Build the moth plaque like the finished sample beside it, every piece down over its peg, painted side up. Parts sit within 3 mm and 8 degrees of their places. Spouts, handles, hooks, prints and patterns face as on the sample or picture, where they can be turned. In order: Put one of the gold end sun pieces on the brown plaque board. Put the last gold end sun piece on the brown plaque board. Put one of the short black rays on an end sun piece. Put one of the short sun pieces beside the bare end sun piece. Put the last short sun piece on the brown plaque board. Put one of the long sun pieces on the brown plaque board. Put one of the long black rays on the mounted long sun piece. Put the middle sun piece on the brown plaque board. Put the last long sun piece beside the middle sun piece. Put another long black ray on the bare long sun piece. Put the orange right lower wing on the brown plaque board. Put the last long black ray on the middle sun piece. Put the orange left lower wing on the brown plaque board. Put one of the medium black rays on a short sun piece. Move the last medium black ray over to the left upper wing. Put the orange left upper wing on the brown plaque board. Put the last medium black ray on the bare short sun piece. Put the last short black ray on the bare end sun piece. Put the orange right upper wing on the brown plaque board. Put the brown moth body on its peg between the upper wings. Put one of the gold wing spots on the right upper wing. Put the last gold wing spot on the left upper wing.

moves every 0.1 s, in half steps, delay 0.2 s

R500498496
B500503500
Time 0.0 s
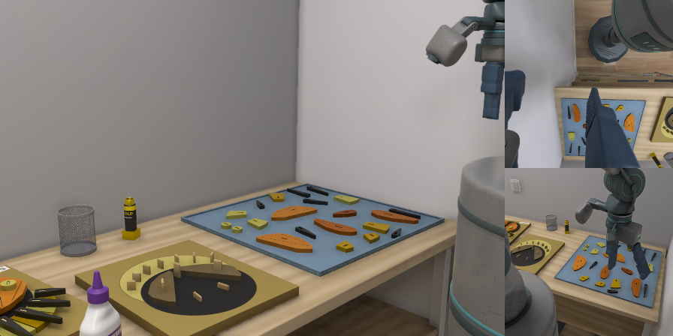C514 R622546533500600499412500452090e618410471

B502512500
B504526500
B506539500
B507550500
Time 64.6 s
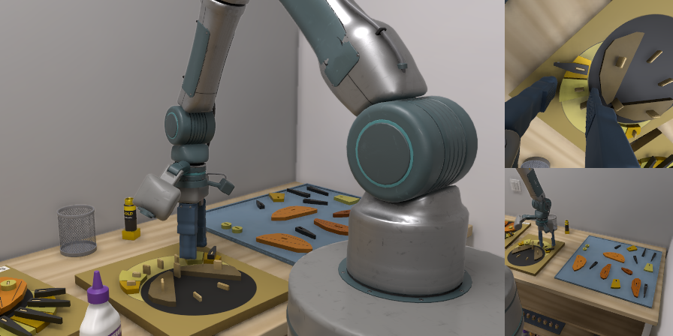C514 R472610509498600492479491403052e507463478

R579490549498538500504
R583494555500542500500
R585496554502542500500
R585498554502542500500
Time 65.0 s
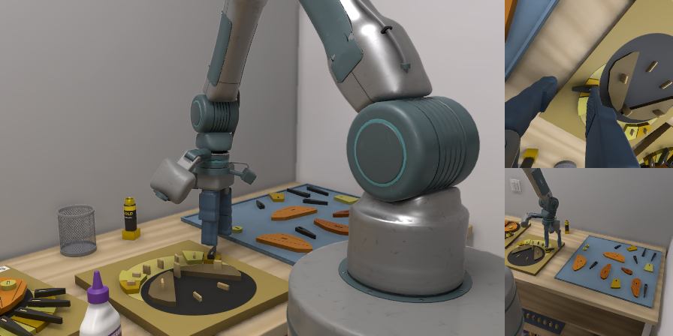C514 R485607518496600491458490410056e517461482

R585498554500542498504
R586498556500542498500
R586498556500542498505
R586498556502542500500
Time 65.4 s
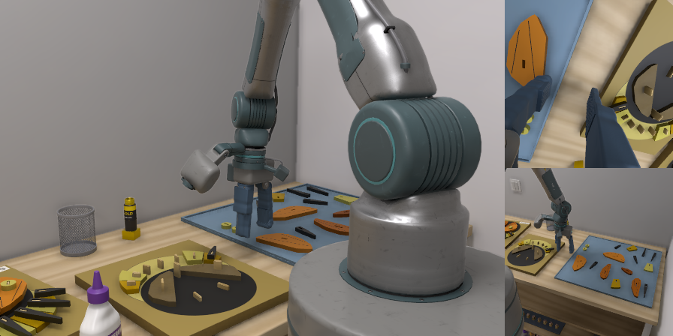C514 R502607529494600493433490426060e527462488

R586498556502542500500
R586498558502542500500
R588498558500542498500
R588498556500542498500
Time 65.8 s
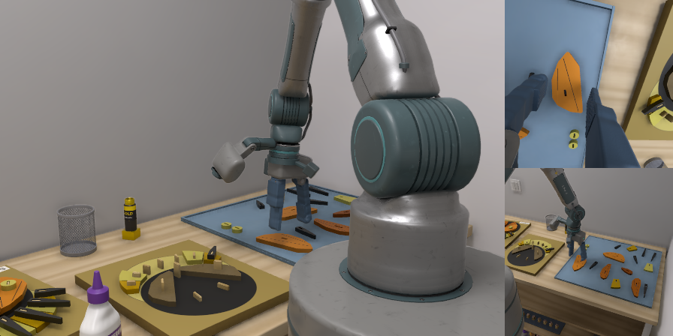C514 R519607540491599495415490449065e538463493

R588496556500542500500
R588496558502542500500
R588500558502542500500
R588504558502542498500
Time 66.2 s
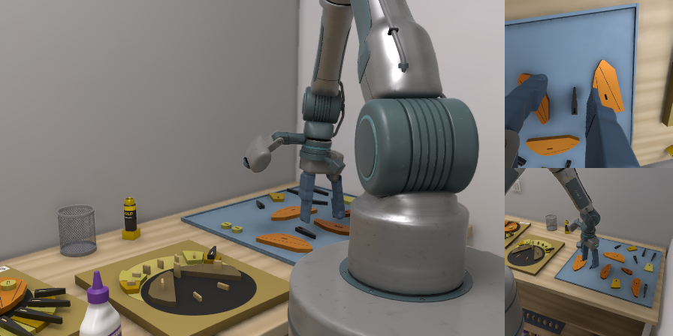C514 R538607554490599497403489480065e548466498

R588510558502540498500
R588516556502540498500
R579522551502536500500
R564526540500530500500
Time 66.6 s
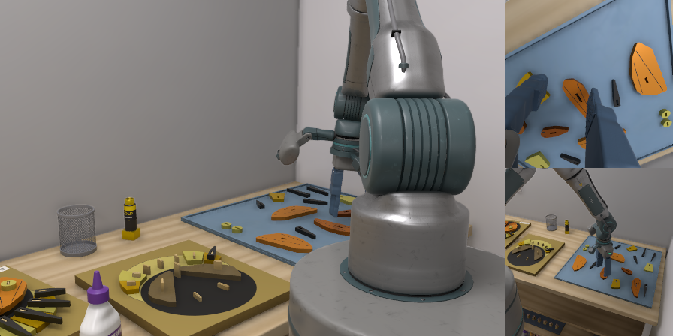C514 R556609566490599500401490508065e558472503

R545524528500522500500
R525518514502512498500
R511508505
hold
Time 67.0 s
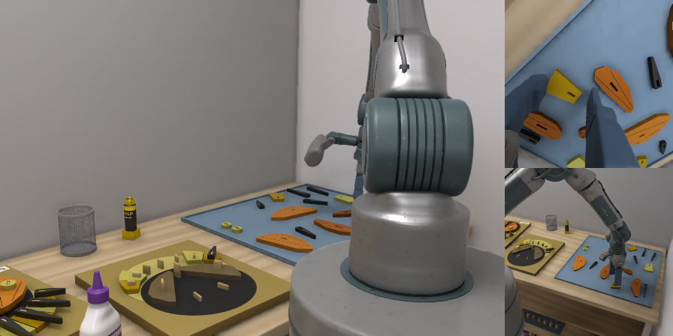C514 R566614573490599502404490525065e564479508

hold
R500498498500500500500
hold
hold
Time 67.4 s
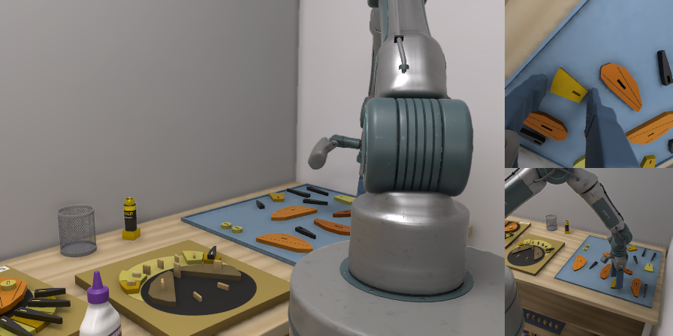C514 R567615573490600502404490525065e564479508

hold
R497500494
R497504494502502500500
R497512494
R500514496
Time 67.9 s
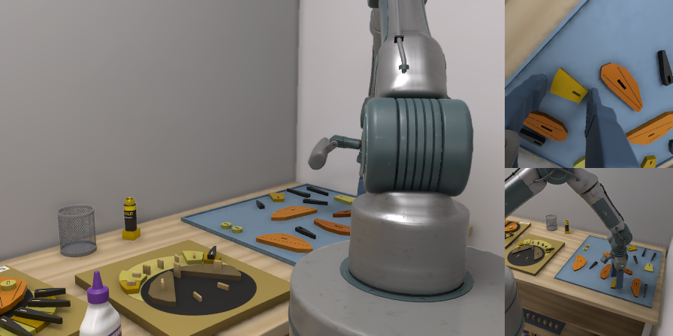C514 R566615573490600503404490525065e564479508

R500514498
R500508498
hold
R500498498500500500487
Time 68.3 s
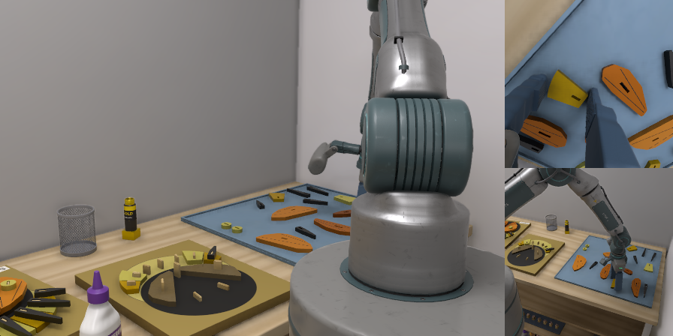C514 R567619573490599503404490526065e564481509

hold
hold
hold
hold
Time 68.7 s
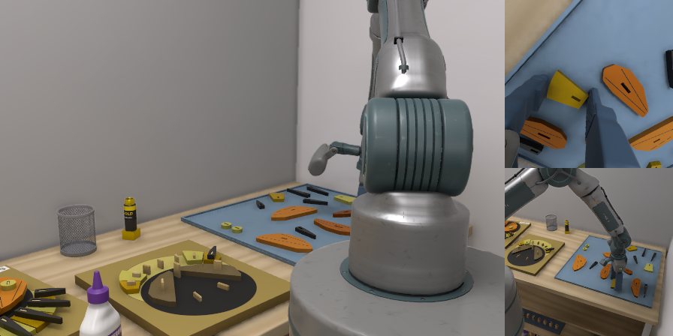C514 R567619573490599503404490526061e564481509

hold
R498492496
R493486493500496500500
R480476484500488500500
R465468473500476500500
R440460455500458500500
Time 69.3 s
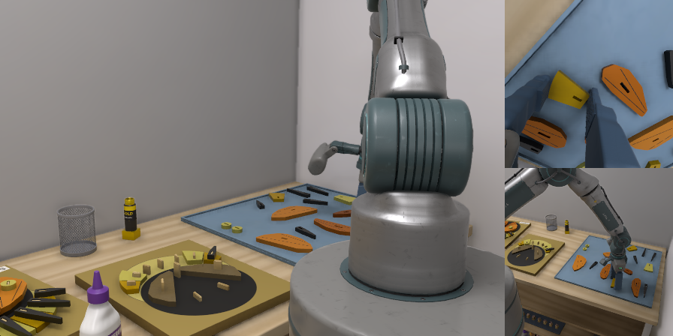C514 R566617572490599503403490524060e563480508

R420456441500442500500
R405456428500430500500
R400460423498426500500
R400468421498422500500
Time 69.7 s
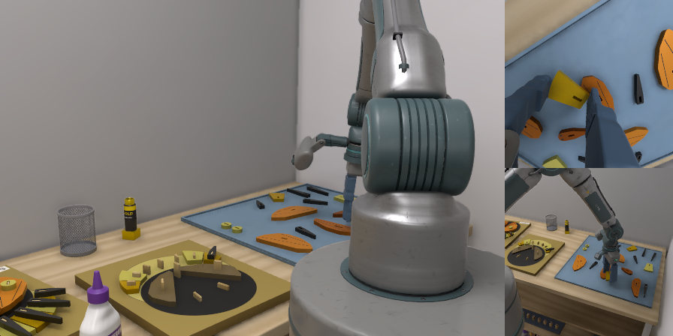C514 R553610563490600500401490493060e555470501

R402478421498422500500
R404488420498422500500
R404494422498422500500
R407498424498422502500
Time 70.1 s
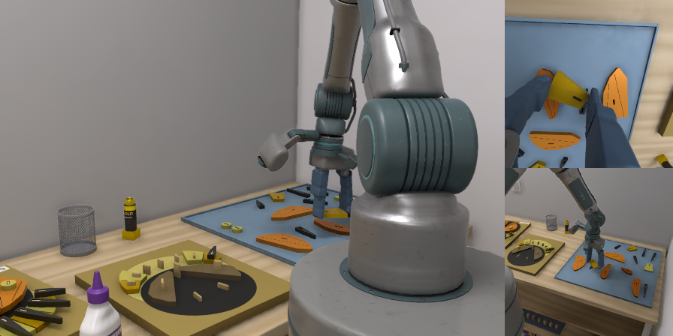C514 R534605548492600495418491443060e544463494

R409500426498422502500
R411498428498422500500
R411498430498422500500
R414498434498422500500
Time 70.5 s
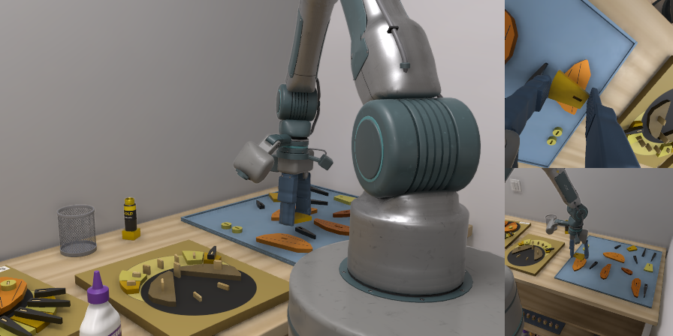C514 R514604532496599491466490406060e532460488

R416498436498422500500
R416498437498424500500
R414498440498424500500
R414498444498424502500
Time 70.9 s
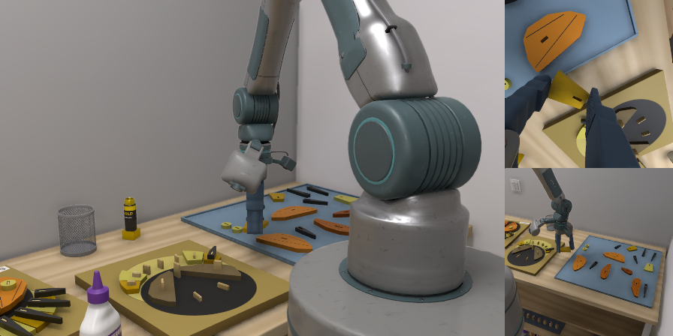C514 R499604521502599489513489401060e520460482

R415498448500422502500
R413498450500424502500
R411498452500424500500
R413502454498424500500
